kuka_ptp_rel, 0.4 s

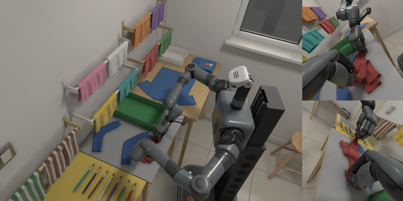R joints 57 65 -72 123 -135 39 -139, 442 -13 22, 12 13 -98, 69 70 18, 0, tips 17 45 121, 24 57 125, 6 56 124, -13 50 121. L joints 53 72 -53 105 124 -60 -61, 526 155 84, 0 -17 -99, 3 98 -17, 0, tips 18 -45 120, 25 -61 125, 6 -60 125, -13 -53 121. Torso joints 547. Base. Camera 465 1039 1346, 4 -73 -68, -99 -12 7

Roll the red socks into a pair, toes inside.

R: PTP_REL {A1 0.76, A2 -0.68, A3 -0.46, A4 -0.45, A5 1.16, A6 1.85, A7 -0.34}
R: SET_thumb({thumb_x -4.1, thumb_y -37.2, thumb_z 15.2})
R: SET_index({index_x 2.0, index_y 25.5, index_z 8.3})
R: SET_middle({middle_x 0.0, middle_y 14.5, middle_z 4.5})
R: SET_ring({ring_x -0.9, ring_y 10.6, ring_z 0.0})
L: PTP_REL {A1 0.03, A2 -0.05, A3 -0.02, A4 -0.06, A5 -0.02, A6 -0.02, A7 0.01}
